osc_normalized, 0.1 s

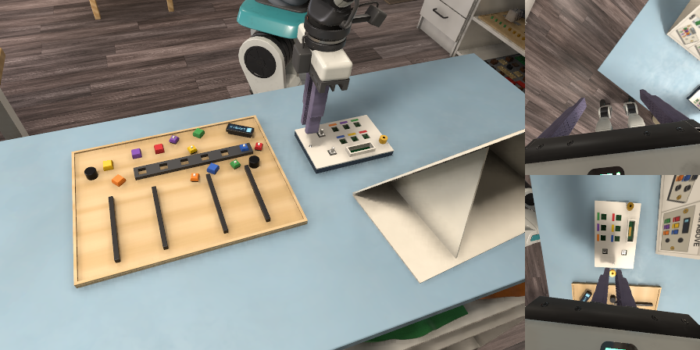R 214 -506 82, -1 0 -100, 61 -79 0, 15. L 441 0 234, 0 0 -100, 0 -100 0, 128. Base. Camera 342 -1037 552, -25 60 -76, 91 41 3

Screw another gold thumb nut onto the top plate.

[0.006, 0.001, -0.057, 0.000, 0.000, 0.000, 1.00, 0.000, 0.000, 0.000, 0.000, 0.000, 0.000, -1.00, 0.000, 0.000, 0.000]
